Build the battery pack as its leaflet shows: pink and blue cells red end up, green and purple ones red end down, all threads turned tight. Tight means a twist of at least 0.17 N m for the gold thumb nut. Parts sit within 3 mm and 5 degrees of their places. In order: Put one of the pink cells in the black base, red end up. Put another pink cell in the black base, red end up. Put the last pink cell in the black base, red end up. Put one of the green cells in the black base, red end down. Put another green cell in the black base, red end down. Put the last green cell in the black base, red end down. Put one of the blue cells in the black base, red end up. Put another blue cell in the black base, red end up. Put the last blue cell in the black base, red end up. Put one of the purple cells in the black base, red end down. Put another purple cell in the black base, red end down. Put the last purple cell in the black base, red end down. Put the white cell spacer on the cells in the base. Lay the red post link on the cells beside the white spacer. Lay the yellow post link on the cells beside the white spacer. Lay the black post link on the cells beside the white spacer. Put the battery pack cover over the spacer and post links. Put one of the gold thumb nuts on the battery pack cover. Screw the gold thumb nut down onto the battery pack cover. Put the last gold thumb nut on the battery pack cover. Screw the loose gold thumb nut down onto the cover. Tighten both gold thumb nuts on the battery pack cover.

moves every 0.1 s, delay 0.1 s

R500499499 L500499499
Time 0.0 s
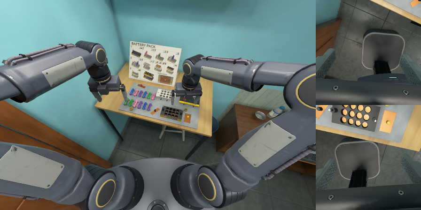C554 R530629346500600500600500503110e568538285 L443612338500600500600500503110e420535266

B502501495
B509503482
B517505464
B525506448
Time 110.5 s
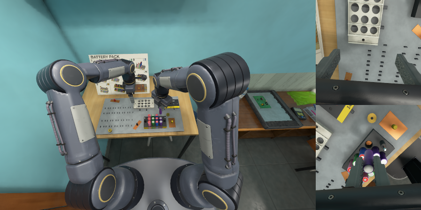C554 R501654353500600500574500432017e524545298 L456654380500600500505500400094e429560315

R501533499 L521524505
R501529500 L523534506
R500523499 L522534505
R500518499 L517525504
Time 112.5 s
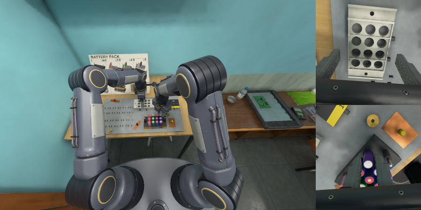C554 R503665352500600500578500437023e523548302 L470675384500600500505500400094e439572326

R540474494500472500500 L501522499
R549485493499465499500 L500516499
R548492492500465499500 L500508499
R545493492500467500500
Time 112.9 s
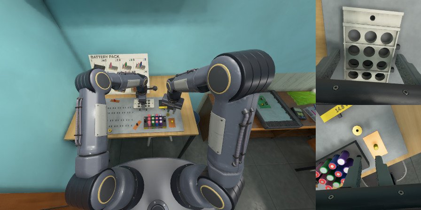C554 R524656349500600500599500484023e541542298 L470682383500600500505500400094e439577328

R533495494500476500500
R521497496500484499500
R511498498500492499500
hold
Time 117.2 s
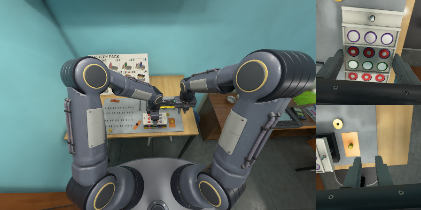C554 R532655348500600500600500504023e550540296 L491670345500600500504500400080e448554312

hold
L500499499500500500511
hold
hold
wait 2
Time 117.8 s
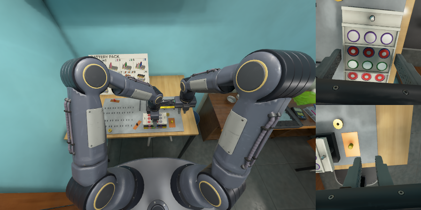C554 R532655348500600500600500504023e550540296 L491670345500600500504500400091e448554312

hold
L500495500
L499485500
L492477504501495500500
L478473512501487500500
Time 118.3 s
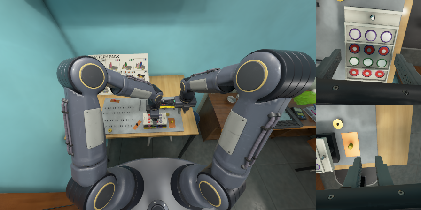C554 R532655348500600500600500504023e550540296 L490665346500600500507500400091e446552310

L464481521500479500460
L452495528499472500460
L446507532500468500460
L445511533500467500460
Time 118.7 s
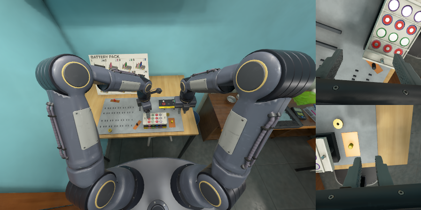C554 R532655348500600500600500504023e550540296 L472662357500600500543500410071e438551309

L445511532500467500460
L446511531500468500468
L445511532501468501500
L446510533501468501500
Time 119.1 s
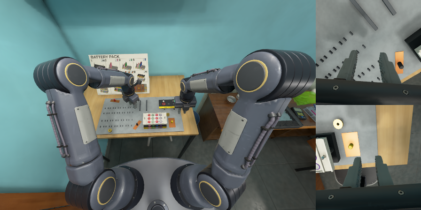C554 R532655348500600500600500504023e550540296 L448667371500600500580500440024e431557313

L446510533500468500500
L445511533500467500500
L447511531501468500500
L451509529501471501500
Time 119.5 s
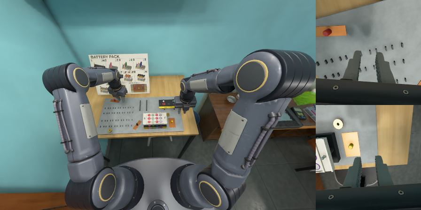C554 R532655348500600500600500504023e550540296 L423672386500600500599500489024e426568321

L460507523501476501500
L472505517501483500500
L485502509501491500500
L493500503500496500500
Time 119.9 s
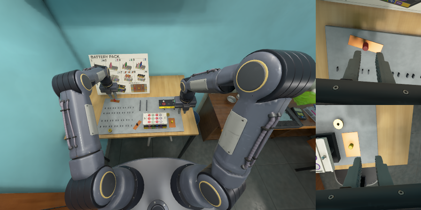C554 R532655348500600500600500504023e550540296 L412674393500600500599500511024e423576325

L499499500
hold
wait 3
L501499499
hold
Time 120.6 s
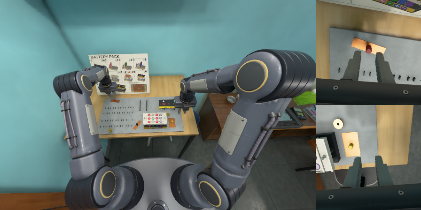C554 R532655348500600500600500504023e550540296 L412674393500600500599500511024e422577325

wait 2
L501504499
L501511499
L501516499
L500517499
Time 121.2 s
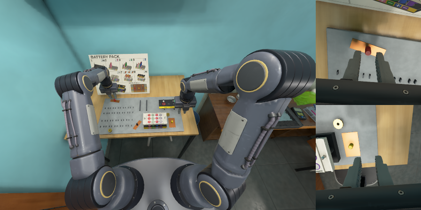C554 R532655348500600500600500504023e550540296 L412679393500600500599500511024e422579326

L500514499
L500511499
L501506499
hold
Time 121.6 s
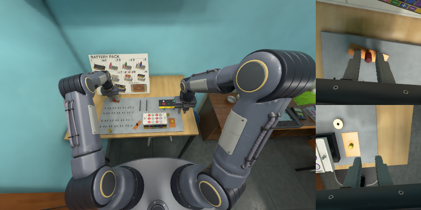C554 R532655348500600500600500504023e550540296 L412684393500600500599500511024e422582328

hold
hold
L500498499500500500476
hold
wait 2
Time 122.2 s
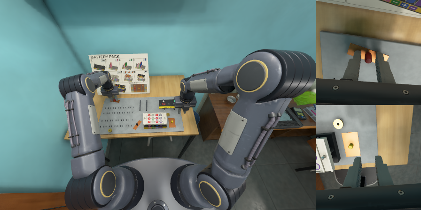C554 R532655348500600500600500504023e550540296 L412683393500600500599500511022e422582328

hold
hold
L501495499
L502486498
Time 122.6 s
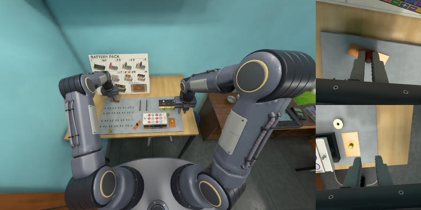C554 R532655348500600500600500504023e550540296 L412682393500600500599500511010e422582327

L510478493501505500500
L523476483500513500500
L536478474500520501500
L545481469500525501500
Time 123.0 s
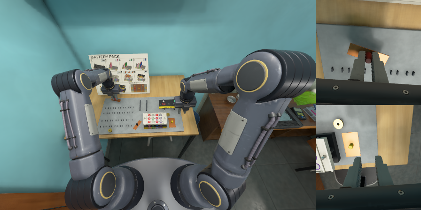C554 R532655348500600500600500504023e550540296 L423673385500600500599500490010e425570322

L548483466500528500500
L550483464499529500500
L549484464499527500500
L550484465499527500500
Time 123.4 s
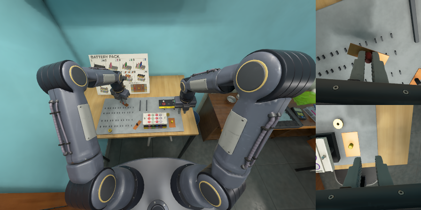C554 R532655348500600500600500504023e550540296 L441667373500600500589501455010e430558314

L549484465500528500500
L549484465500528499500
L548484465499527499500
L549484465499528500500
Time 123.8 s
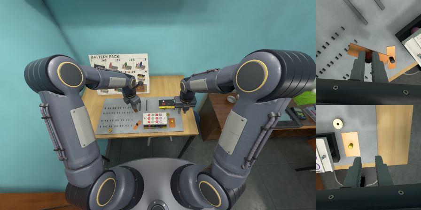C554 R532655348500600500600500504023e550540296 L465660357500600500560500420010e435550306

L546486467500526500500
L543488468500524500500
L532496476500518500500
L519507486499511500500
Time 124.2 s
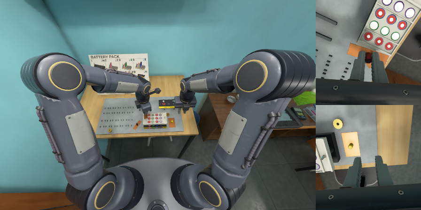C554 R532655348500600500600500504023e550540296 L480656346499600500534501406010e440546302

L507512495
L501506498500501499500
L499501499
hold
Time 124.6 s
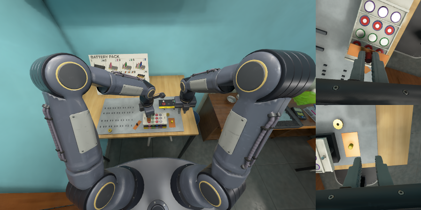C554 R532655348500600500600500504023e550540296 L482659345500600500530500405010e441547304

hold
hold
hold
L499500499
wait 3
L500504499
L500509499500501501500
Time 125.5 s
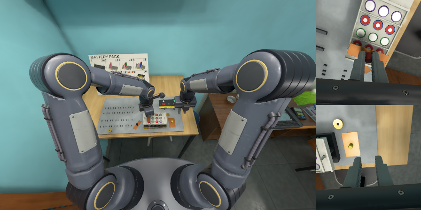C554 R532655348500600500600500504023e550540296 L481660345500600500530500405010e441548304

L500511499
L501510500
L500509499
L499507499
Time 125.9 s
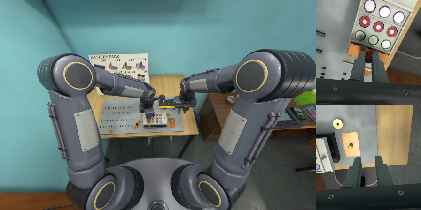C554 R532655348500600500600500504023e550540296 L482665345499600500529500404010e443550307

L499504499
hold
hold
L500500499500500500510
L500500499500500500507
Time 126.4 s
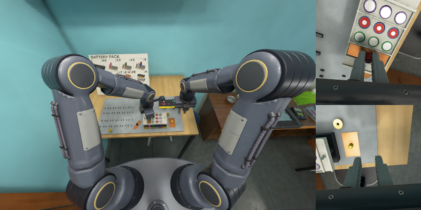C554 R532655348500600500600500504023e550540296 L481666345499600500529500404010e443550308

hold
hold
R499496499500499500500 L499495499
R497491499500497500500 L499486499
